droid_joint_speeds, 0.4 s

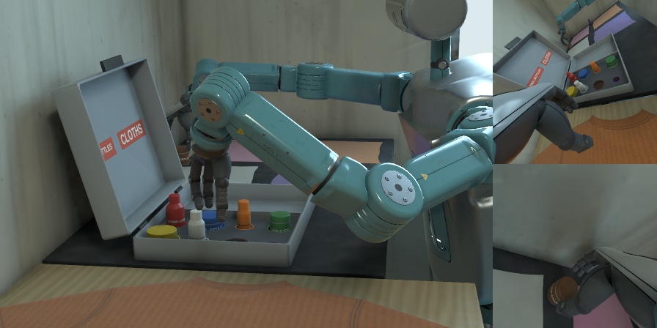R joints 110 49 -88 45 64 -66 43, 712 -558 55, 0 0 -100, 73 -68 0, 64, tips 15 7 125, 21 86 125, 4 86 126. L joints 93 45 -34 73 92 -104 -43, 604 316 153, 0 1 -100, -34 94 1, 60, tips 15 -9 124, 21 -83 126, 4 -84 126. Torso joints 127. Base. Camera 571 1521 540, -2 -97 -25, -100 3 -3

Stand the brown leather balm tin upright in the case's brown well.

[-0.04, 0.00, 0.01, 0.01, -0.01, 0.03, 0.02, 0.34, 0.000, 0.000, 0.000, 0.000, 0.000, 0.000, 0.000, 0.000, 0.000, 0.00, 0.00, 0.00, 0.00, 0.00, 0.00, 0.00, 0.38, 0.000, 0.000, 0.000, 0.000, 0.000, 0.000, 0.000, 0.000, 0.000, 0.000, 0.000, 0.000, 0.000]
